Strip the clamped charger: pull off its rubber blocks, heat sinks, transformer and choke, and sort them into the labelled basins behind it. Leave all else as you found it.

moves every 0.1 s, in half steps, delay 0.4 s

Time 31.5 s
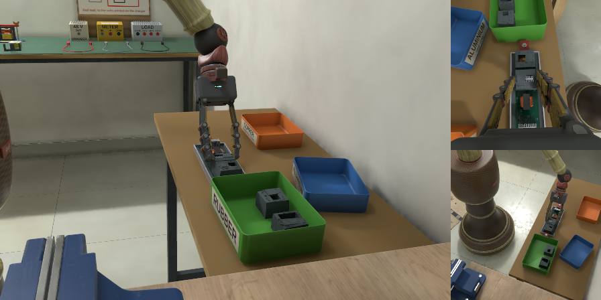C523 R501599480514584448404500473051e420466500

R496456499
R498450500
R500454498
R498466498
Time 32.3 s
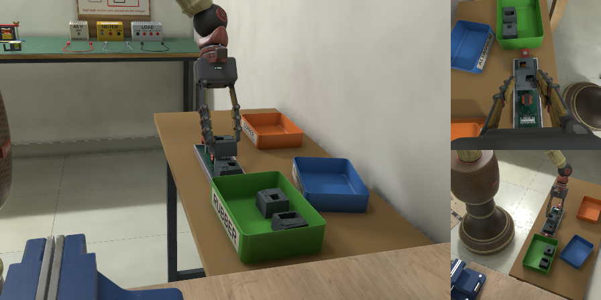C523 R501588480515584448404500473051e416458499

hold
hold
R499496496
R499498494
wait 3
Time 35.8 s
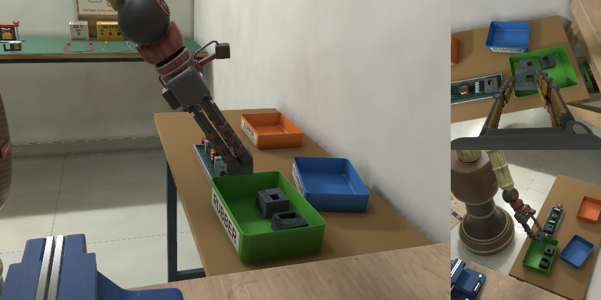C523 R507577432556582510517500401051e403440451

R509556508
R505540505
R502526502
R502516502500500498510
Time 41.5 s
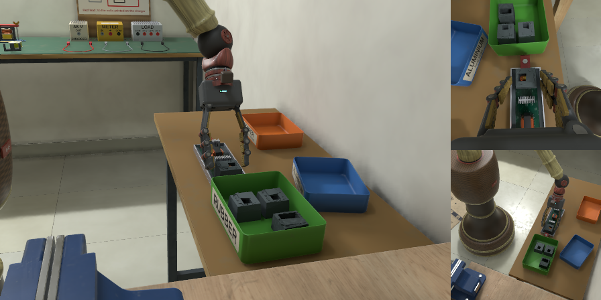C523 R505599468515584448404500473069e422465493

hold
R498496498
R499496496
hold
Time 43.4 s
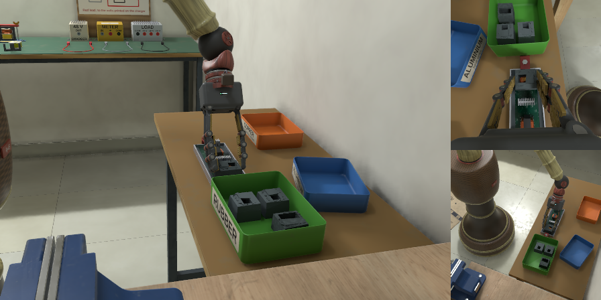C523 R505600468514584447404499473052e422466493

R498480498
R498468500
R498454500
R497448497
R498452498
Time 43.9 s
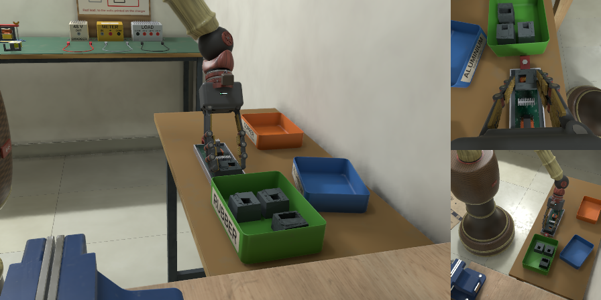C523 R505600468514584447404499473051e422466493

R502458498
R500470500
hold
hold
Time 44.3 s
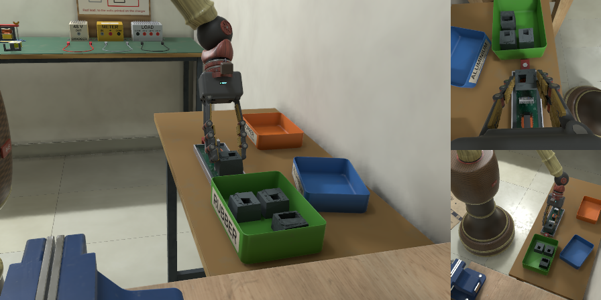C523 R504591467515584448404500473051e419459492

R497496497
hold
hold
R499494494500496500500
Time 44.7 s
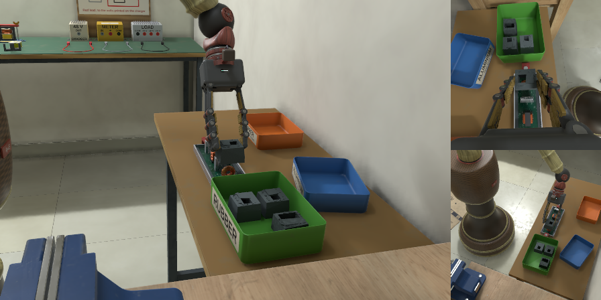C523 R505587468515584448404500473051e418457492

R501492488500490500500
R501486476498482498500
R501482465497476497500
R503480458497470497500
R507476450497464495500
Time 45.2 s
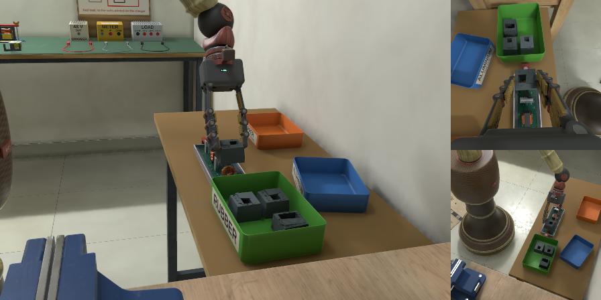C523 R505586467516584448405500470051e418456492

R507476448497462495500
R505476448497462495500
R505478450495462497500
R507480450495462497500
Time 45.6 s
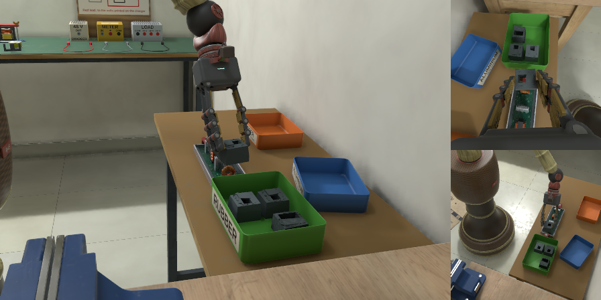C523 R506583459529582451413501451051e413451486

R507482450497462497500
R505482450498460498500
R505484450498460498500
R505486450498462500500
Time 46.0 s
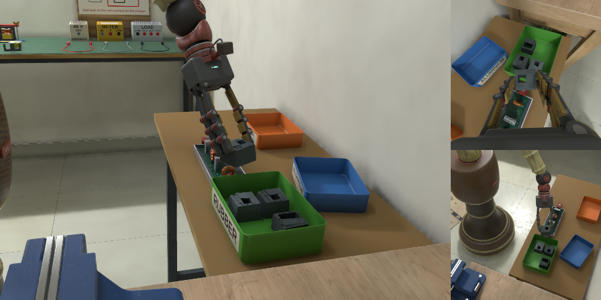C523 R508579449542580457428501431051e408447480

R504490452498462500500
R504490452500462500500
R502492451500462500500
R502494451500462502500
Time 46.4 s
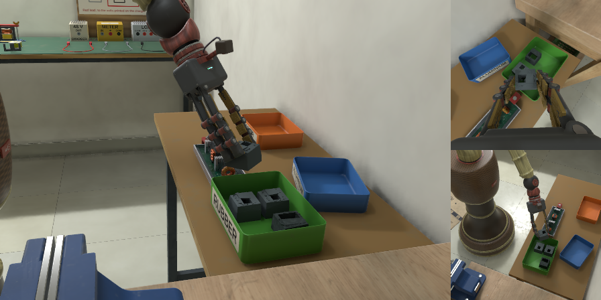C523 R509577439554579470450501413051e403445470

R504496452500462502500
R506498452500462502500
R504500452500462502500
R504500452499462504500
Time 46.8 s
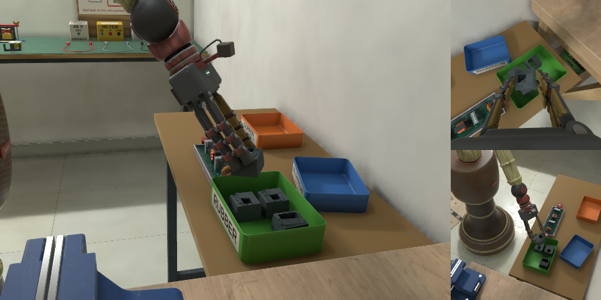C523 R511576429560579485475500403051e399446460

R502500453499462504500
R503506456499462504500
R506534464500470502500
R511564478500480500500
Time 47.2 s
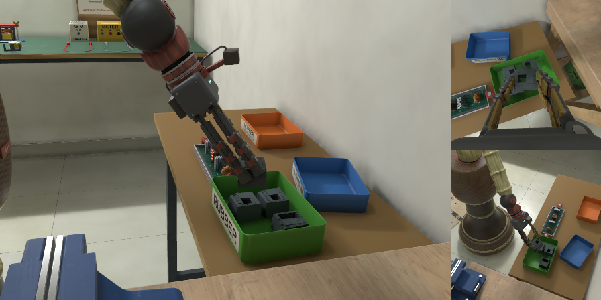C523 R512577418559580502503500400051e401448449

R513578495500490500500
R514572503
R509556506
R505542507
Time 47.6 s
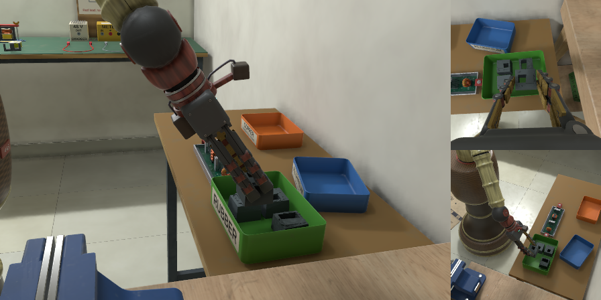C523 R514582410555582516527500404051e405454438

R503526505
R501516504500500498510
R500506502
R498500502500500500500
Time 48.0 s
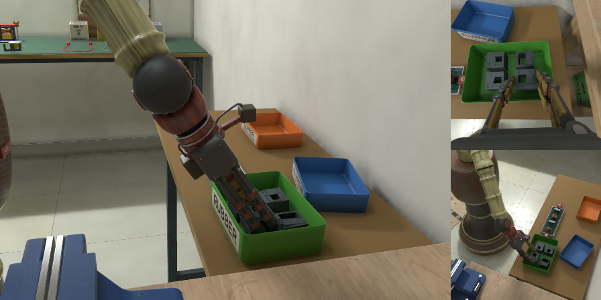C523 R517597410554582517530500405051e411467434

hold
hold
hold
R498494502
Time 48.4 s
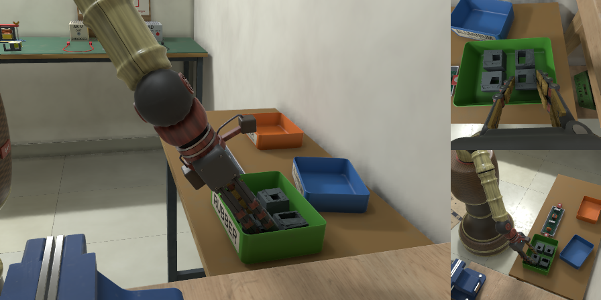C523 R517600410555582518530500405052e412471434

hold
hold
hold
hold
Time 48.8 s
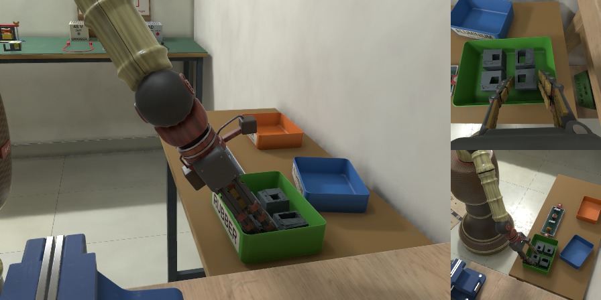C523 R517600410554582518530500405062e412471434

hold
R497496503
R497496505
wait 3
R496484501
R492470500
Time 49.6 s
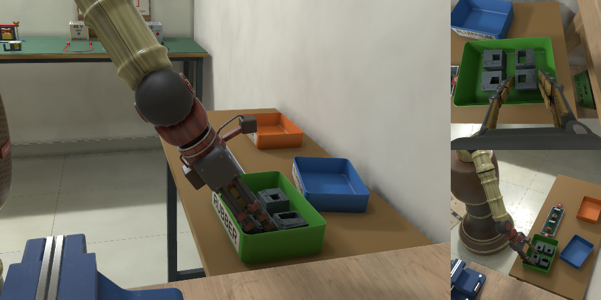C523 R517600410554582518530500405062e412471434

R488444497
R482424498500500500465
R478402508
R475402523500500498500
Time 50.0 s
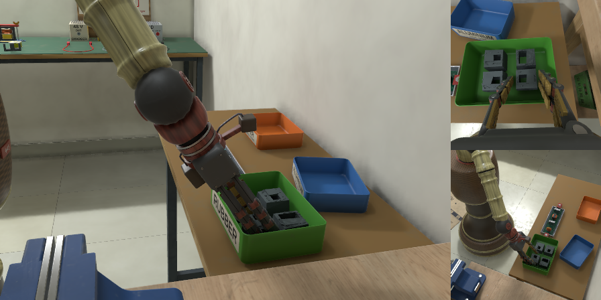C523 R517599410554582517530500405062e412470434

R473428558501500496500
R470464592503500495500
R469490614503500495500
R471496615
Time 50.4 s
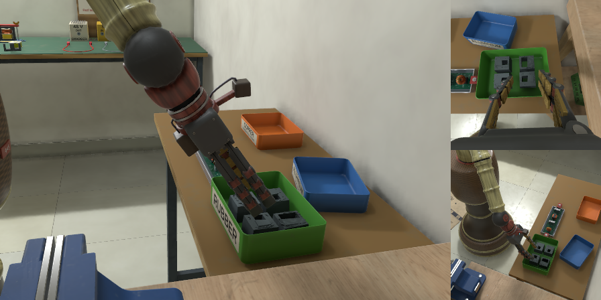C523 R514583411555582517530500405061e407459436

R472500613500502498500
R470504610
R470510612500500502500
R470514612499500504500
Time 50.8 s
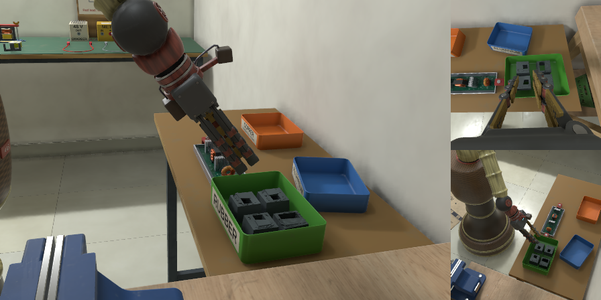C523 R508576429558579518529500404030e400449446

R470518610499500506500
R471522606501500506500
R478532593501500506500
R484546574499502506500
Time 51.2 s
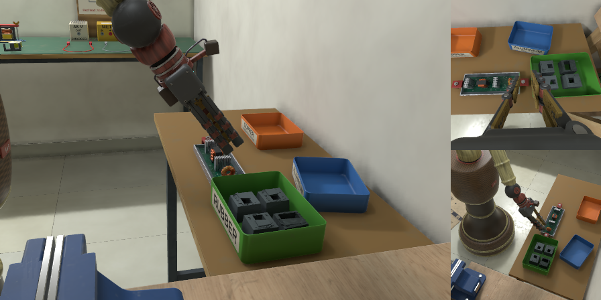C523 R503578452558580516528499404027e395445458

R496560546499500506500
R503566523
R509560506
R506546501
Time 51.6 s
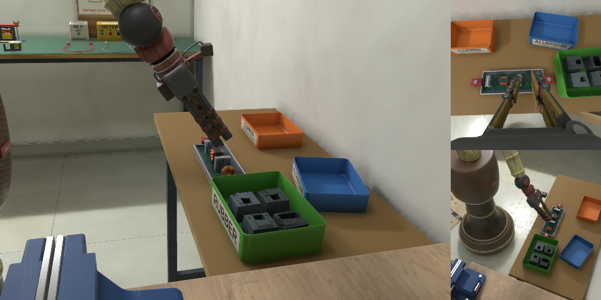C523 R498585473555582516527500404027e394446469

R502528500
R500516500
R500506500
hold
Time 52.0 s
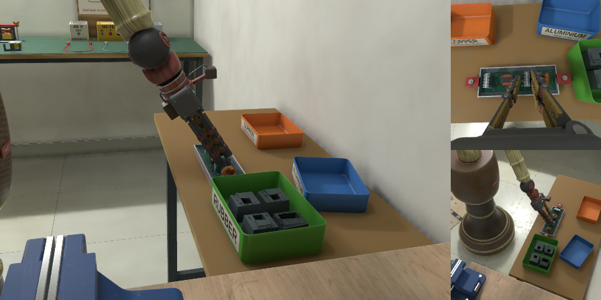C523 R499598478553584515527500404027e399456473

hold
hold
hold
hold
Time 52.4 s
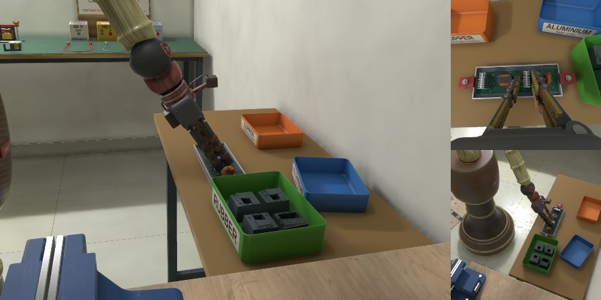C523 R500602478553583515527500404027e400460473

R497498497
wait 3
R500496502500500500493
R500496502500500500473
R500496500
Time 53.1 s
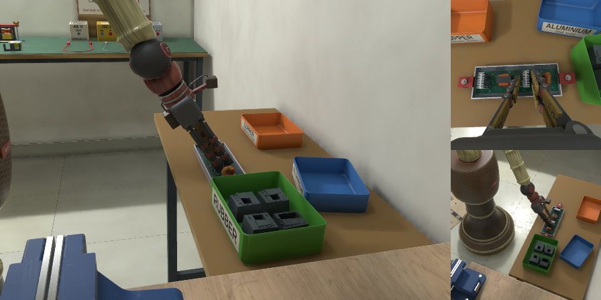C523 R500602477553583515527500404027e400461472

hold
hold
hold
hold
hold
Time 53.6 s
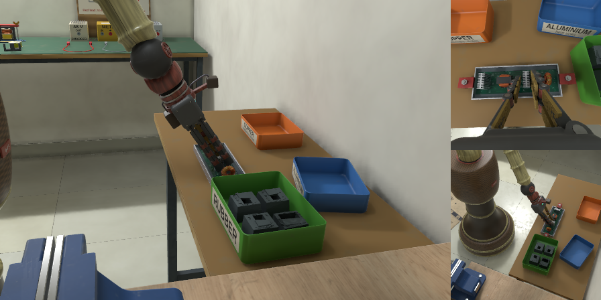C523 R500602478553583515527500404021e400460472

hold
R498494502
R498488502
R498480502
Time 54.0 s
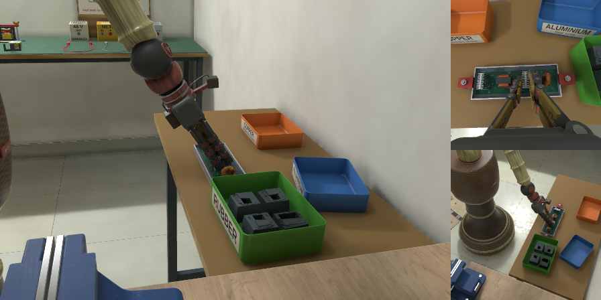C523 R500602477553583515527500404014e400460472

R498468502
R498454502
R498450502
R498452500
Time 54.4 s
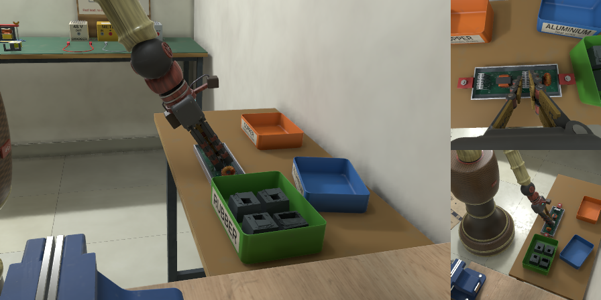C523 R500602477553583515527500404014e400460472

R500456500
R498470500
hold
R498494500
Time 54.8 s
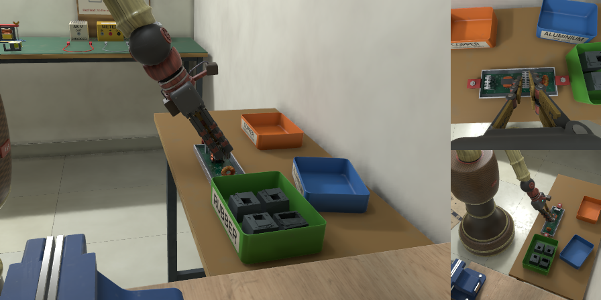C523 R500593478553583515527500404014e399454473

hold
hold
R507492495
R519490490500500498500
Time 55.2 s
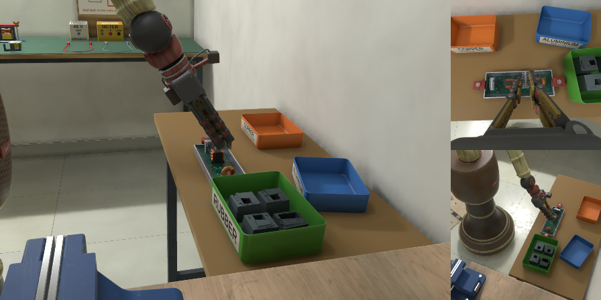C523 R500589478553583515527500404014e399449473

R541486480
R559484472
R579476464500502498500
R589476458501504496500
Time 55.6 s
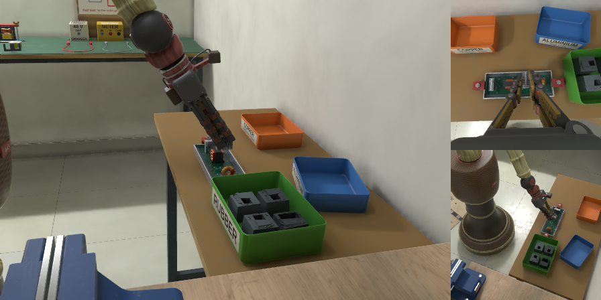C523 R502588477553583515527500404014e400448472

R596476455499508494500
R598478454499510494500
R598482455500514492500
R600486454500516490500
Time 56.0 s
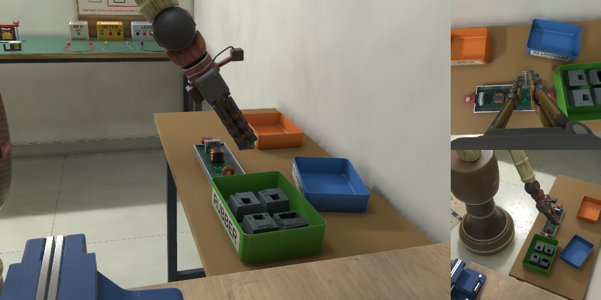C523 R515585471554583515527500404014e408448469

R600490454500522490500
R597496457500524490500
R583522467500522490500
R562548477500516492500
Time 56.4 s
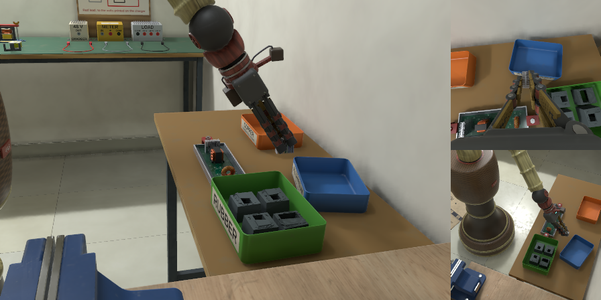C523 R538582460558581511518500402014e421455465

R539564490501510494500
R521562498
R507554504
R503542503
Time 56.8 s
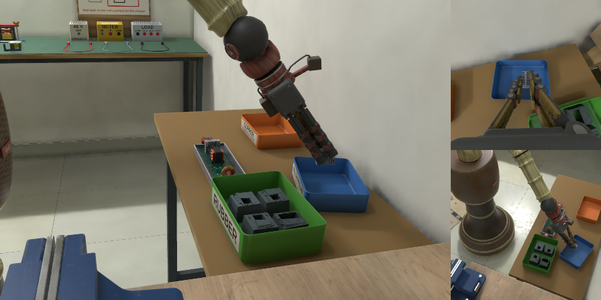C523 R554586453562578503505500400014e429463463

R500526502
R498516502500500498510
hold
hold
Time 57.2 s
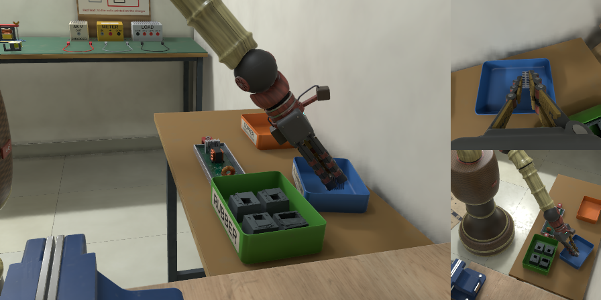C523 R560599452564577501502500400014e434477463

hold
hold
hold
hold
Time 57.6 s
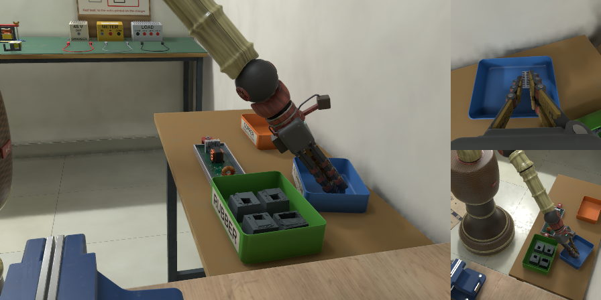C523 R561602452564577502502501400015e435482463

hold
hold
hold
R489498502
R487498503
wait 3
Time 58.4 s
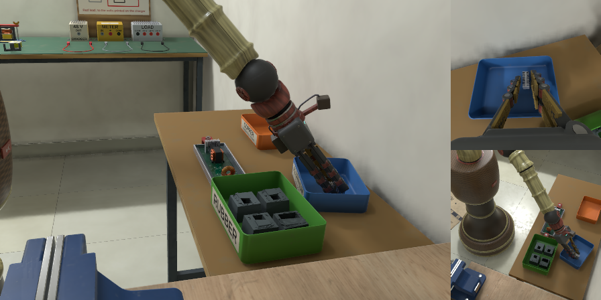C523 R561602452564577502502501400024e435482463

R492486500
R488472499
R484446501
R475428503498498500500
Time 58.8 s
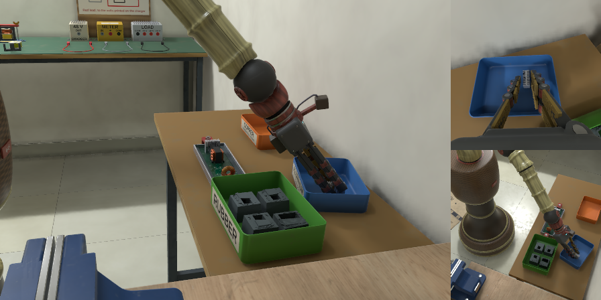C523 R560602452564577502502501400024e435482463

R463412510498496502500
R446416523499494504500
R427442544501490504500
R409474560501486506500
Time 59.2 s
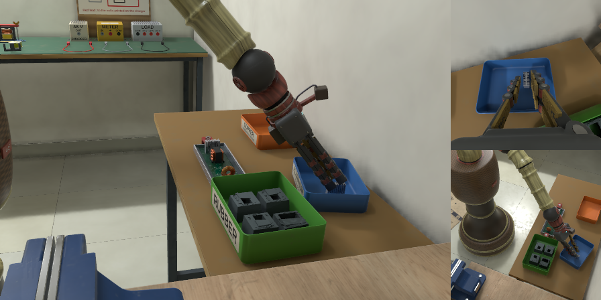C523 R559595452564577502502500400024e434477463

R401494569498484508500
R403496569498486508500
R403500569500486508500
R403500571501488506500
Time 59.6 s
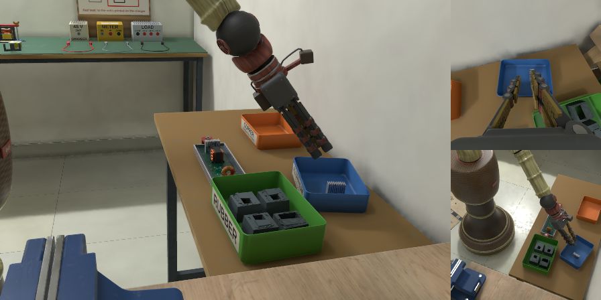C523 R547581458563578504507500400024e426460465

R403502569499488506500
R405502570499490504500
R406504568501490504500
R406506568501492504500
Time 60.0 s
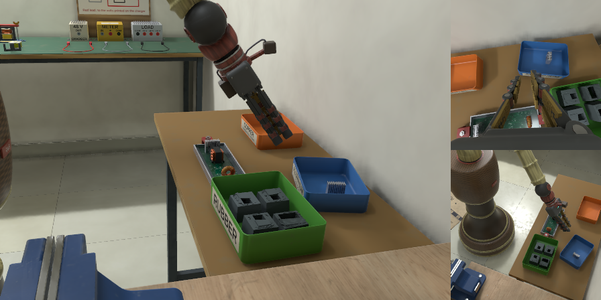C523 R529581472558581509517499401024e416451471

R406506566501494504500
R410510567500494502500
R422524559
R439540548502496502500
